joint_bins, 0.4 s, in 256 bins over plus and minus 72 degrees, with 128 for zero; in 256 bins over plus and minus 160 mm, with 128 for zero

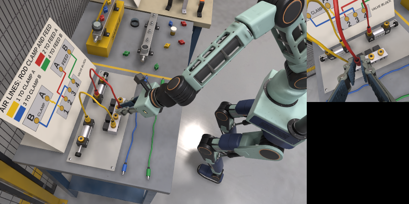R joints -26 38 36 93 107 -45 93, 528 460 147, 62 16 -77, 18 -98 -5, 15. Torso joints 330. Camera 276 804 936, 19 -47 -86, -85 -52 10

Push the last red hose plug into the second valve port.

122 131 120 129 112 128 142 13 128
